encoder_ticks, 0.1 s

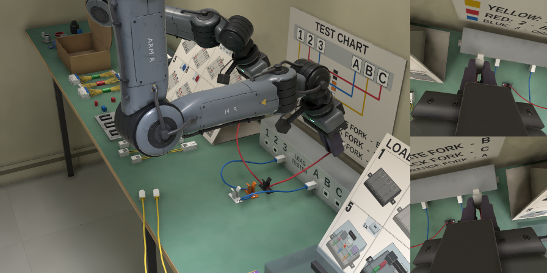R joints -6 5 -12 101 0 -68 8, 480 -183 188, 44 4 -90, 10 -100 0, 14. L joints 7 23 -45 101 -2 -74 56, 450 114 188, 44 4 -90, 9 -100 0, 14. Torso joints 680. Base. Camera -166 -1064 829, 31 81 -50, 93 -36 0
1979,2103,1913,3194,2046,1277,2134,14,2131,2311,1534,3201,2026,1208,2689,14,680,0,0,2048

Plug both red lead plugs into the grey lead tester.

1987,2086,1948,3121,2015,1263,2125,0,2087,2256,1610,3131,1965,1221,2660,0,680,0,0,2048
